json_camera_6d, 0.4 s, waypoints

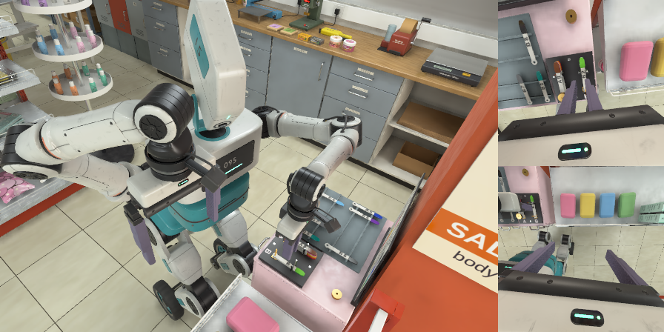R -122 124 567, -6 74 67, -72 44 -54, 128. L 112 230 840, -6 74 67, -60 51 -61, 20. Base. Camera 785, 6 -74 -67
{"right": {"position": [-0.122, 0.124, 0.567], "rotation": [0.693, 0.512, -0.508, -0.718, 0.435, -0.543], "gripper": 0.128}, "left": {"position": [0.112, 0.230, 0.840], "rotation": [0.798, 0.438, -0.414, -0.600, 0.511, -0.615], "gripper": 0.020}, "base": [0.000, 0.000, 0.000]}

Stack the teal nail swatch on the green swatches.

{"right": {"position": [-0.122, 0.124, 0.568], "rotation": [0.693, 0.511, -0.508, -0.718, 0.435, -0.543], "gripper": 0.128}, "left": {"position": [0.160, 0.174, 0.911], "rotation": [0.797, 0.439, -0.414, -0.601, 0.510, -0.616], "gripper": 0.020}, "base": [0.000, 0.000, 0.000]}
